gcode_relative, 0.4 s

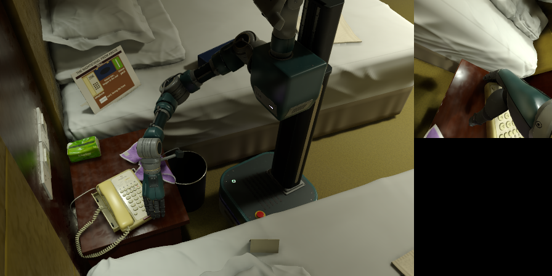R 546 20 30, -5 -13 -99, 38 91 -14, 96, tips 15 -10 123, 21 104 125, 4 105 125, -11 111 120, -28 103 103. Base. Camera 791 813 1212, -34 -60 -72, -87 49 -1

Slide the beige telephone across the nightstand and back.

G91 G1 X-14.7 Y-49.4 Z3.4 A-2.6 B0.8 C8.6 S96.0
M100 (ring) 0.5 -4.0 0.4
